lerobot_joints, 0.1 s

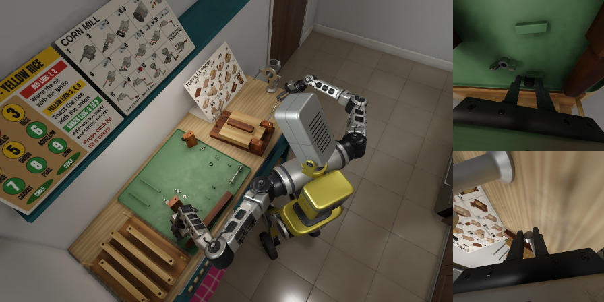R joints 69 47 -72 68 -64 55 -131, 598 -213 65, 33 67 -66, -56 -43 -71, 19. L joints 72 124 -103 114 -125 66 -74, 125 651 22, -11 49 -86, -98 -22 0, 30. Torso joints 397. Base. Camera -257 428 1279, 48 -14 -87, -42 -90 -9
{"right_j1.pos": 68.6, "right_j2.pos": 47.4, "right_j3.pos": -72.3, "right_j4.pos": 68.3, "right_j5.pos": -63.8, "right_j6.pos": 55.3, "right_j7.pos": -130.6, "right_grip.pos": 17, "left_j1.pos": 72.3, "left_j2.pos": 124.4, "left_j3.pos": -102.6, "left_j4.pos": 113.6, "left_j5.pos": -125.1, "left_j6.pos": 65.6, "left_j7.pos": -73.6, "left_grip.pos": 27, "t1.pos": 396.6, "forward.pos": 0.0, "left.pos": 0.0, "turn_left.pos": 0.0}

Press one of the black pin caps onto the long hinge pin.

{"right_j1.pos": 68.6, "right_j2.pos": 47.4, "right_j3.pos": -72.2, "right_j4.pos": 68.2, "right_j5.pos": -63.7, "right_j6.pos": 55.4, "right_j7.pos": -130.7, "right_grip.pos": 0, "left_j1.pos": 72.3, "left_j2.pos": 124.4, "left_j3.pos": -102.7, "left_j4.pos": 113.5, "left_j5.pos": -125.1, "left_j6.pos": 65.5, "left_j7.pos": -73.6, "left_grip.pos": 27, "t1.pos": 396.7, "forward.pos": 0.0, "left.pos": 0.0, "turn_left.pos": 0.0}
